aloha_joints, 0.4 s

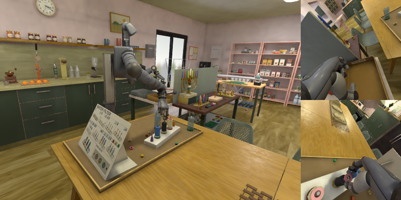R joints 14 80 -52 119 35 -91 141, 328 -487 930, 1 -1 -100, -5 -100 1, 21, tips 15 26 125, 24 62 126, 6 63 125, -10 42 56, -22 42 50. L joints 4 32 11 117 51 -88 -21, 460 320 1018, 0 0 -100, -86 51 0, 28, tips 16 -17 107, 16 -77 108, 6 -44 74, -10 -41 66, -21 -39 59. Torso joints 839. Base. Camera 55 -1550 1361, 14 95 -27, 99 -14 3
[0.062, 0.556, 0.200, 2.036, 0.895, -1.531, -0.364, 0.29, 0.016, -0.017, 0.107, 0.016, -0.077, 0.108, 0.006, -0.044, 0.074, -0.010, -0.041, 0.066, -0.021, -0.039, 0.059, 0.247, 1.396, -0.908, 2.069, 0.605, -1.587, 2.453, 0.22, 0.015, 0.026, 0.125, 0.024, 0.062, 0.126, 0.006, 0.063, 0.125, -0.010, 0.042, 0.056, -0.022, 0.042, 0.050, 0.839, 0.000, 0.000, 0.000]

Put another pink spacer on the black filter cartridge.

[0.064, 0.557, 0.200, 2.037, 0.896, -1.533, -0.362, 0.29, 0.016, -0.017, 0.106, 0.016, -0.076, 0.107, 0.006, -0.044, 0.074, -0.010, -0.041, 0.066, -0.021, -0.039, 0.059, 0.269, 1.373, -0.968, 2.030, 0.575, -1.554, 2.471, 0.06, 0.017, 0.037, 0.123, 0.023, 0.055, 0.124, 0.006, 0.059, 0.124, -0.010, 0.043, 0.056, -0.021, 0.042, 0.050, 0.838, 0.000, 0.000, 0.000]
